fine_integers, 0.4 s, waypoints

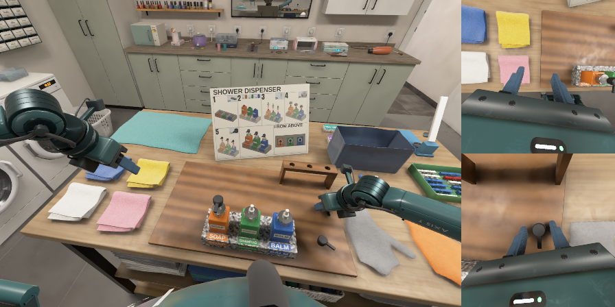R 511 -246 29, 40 10 -91, 25 -97 0, 44. L 407 324 238, 39 -9 -92, -20 -98 2, 55. Base. Camera 112 12 579, 74 11 -66, 14 -99 0
51128,-24646,2923,-29982,-3766,-6451,4449,40732,32417,23826,30073,-2914,6298,5483,0,0,0

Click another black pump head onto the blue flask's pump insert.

51133,-24669,2967,-29982,-3756,-6463,618,40692,32343,23868,30060,-2907,6341,5483,-68,16,-2
